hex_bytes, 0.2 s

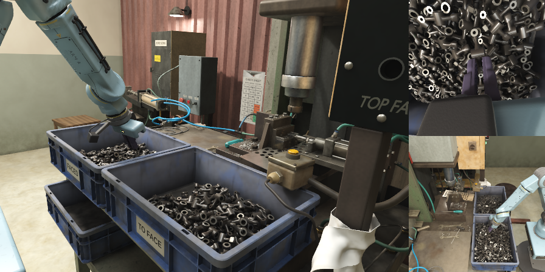R -214 285 831, 25 91 32, 79 1 -62, 8. Base. Camera 396, 1 29 96, 100 -4 0

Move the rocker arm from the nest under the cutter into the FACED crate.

7D27FC86D800800800FFD800800800
